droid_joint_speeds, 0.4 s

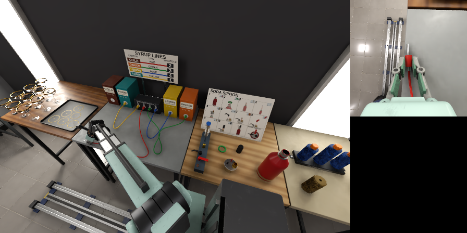R joints 31 77 88 90 26 -51 -48, 708 -312 20, 56 5 -83, 9 -100 -1, 17. Torso joints 714. Base. Head -73 45. Camera -21 92 857, 21 -68 -71, -96 -29 0

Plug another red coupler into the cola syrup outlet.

[0.02, 0.06, -0.004, -0.004, -0.01, -0.06, 0.01, 1.00, 0.000, 0.000, 0.000, 0.000, 0.00, 0.00]
